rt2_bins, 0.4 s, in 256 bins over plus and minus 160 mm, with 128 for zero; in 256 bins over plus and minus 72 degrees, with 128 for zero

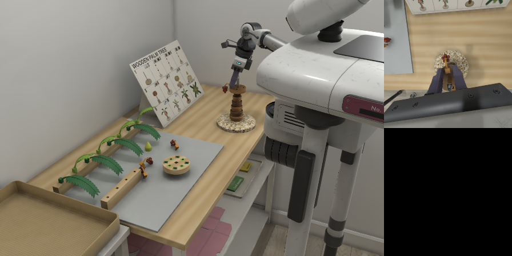R 699 -406 190, 26 12 -96, 42 -91 0, 24. Base. Camera -159 865 774, 57 -68 -46, -76 -64 -1

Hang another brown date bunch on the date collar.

0 144 166 138 129 126 140 181 128 128 128
